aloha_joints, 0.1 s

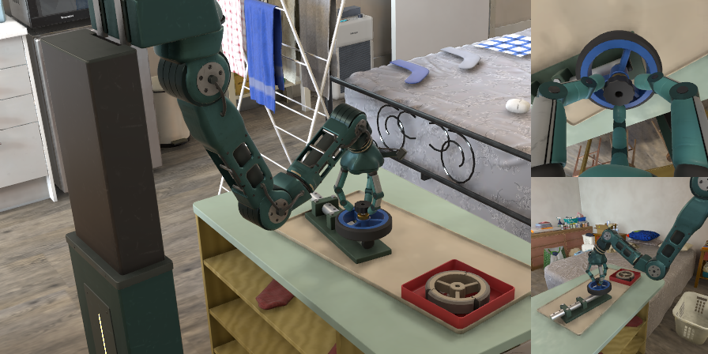R joints -4 18 106 15 -86 160, 516 55 130, 0 0 -100, -89 -46 0, 44, tips 0 -30 153, 26 15 152, -26 15 153. Torso joints 706. Base. Camera -615 -1295 998, 49 77 -41, 82 -57 -7
[-0.062, 0.306, 1.849, 0.261, -1.502, 2.799, 0.30, 0.000, -0.030, 0.153, 0.026, 0.015, 0.152, -0.026, 0.015, 0.153, 0.706, 0.000, 0.000, 0.000]

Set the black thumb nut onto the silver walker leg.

[-0.016, 0.333, 1.806, 0.445, -1.581, 2.539, 0.45, 0.000, -0.042, 0.153, 0.036, 0.021, 0.152, -0.036, 0.021, 0.153, 0.706, 0.000, 0.000, 0.001]
